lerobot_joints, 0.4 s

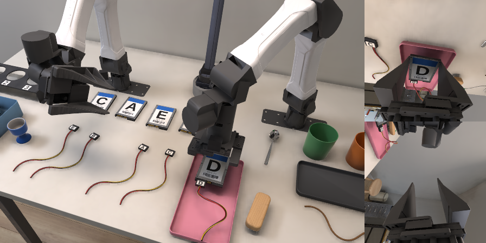R joints -4 -1 137 -53 17 69, 385 -145 231, 35 93 4, -45 14 88, 55. L joints 37 12 108 52 96 36, 306 104 46, 17 0 -99, 2 100 0, 69. Camera 829 167 659, -69 -21 -69, -30 95 1
{"right_j1.pos": -3.6, "right_j2.pos": -1.4, "right_j3.pos": 136.9, "right_j4.pos": -52.7, "right_j5.pos": 17.2, "right_j6.pos": 68.9, "right_grip.pos": 73, "left_j1.pos": 37.0, "left_j2.pos": 11.6, "left_j3.pos": 108.2, "left_j4.pos": 52.2, "left_j5.pos": 95.7, "left_j6.pos": 35.6, "left_grip.pos": 92}

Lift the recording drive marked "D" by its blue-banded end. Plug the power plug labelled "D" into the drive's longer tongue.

{"right_j1.pos": -3.6, "right_j2.pos": -1.4, "right_j3.pos": 136.9, "right_j4.pos": -52.7, "right_j5.pos": 17.2, "right_j6.pos": 68.9, "right_grip.pos": 73, "left_j1.pos": 35.5, "left_j2.pos": 14.2, "left_j3.pos": 108.0, "left_j4.pos": 51.4, "left_j5.pos": 95.2, "left_j6.pos": 35.4, "left_grip.pos": 79}
